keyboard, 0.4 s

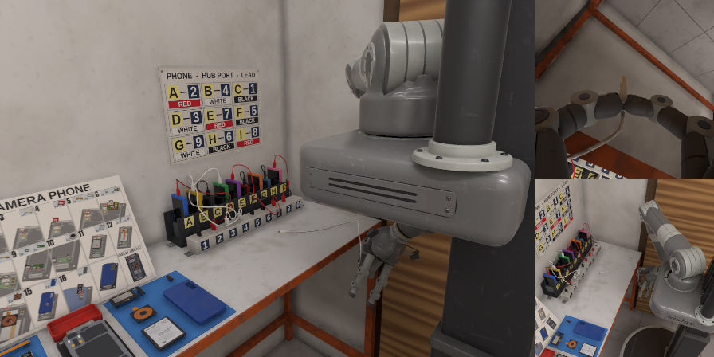R 267 556 926, -46 77 43, -26 35 -90, 1, tips 0 -15 157, 30 126 156, 0 10 160, -30 126 156. Base. Camera 1267, -1 27 96, 100 4 0

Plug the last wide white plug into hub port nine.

> r13 x1
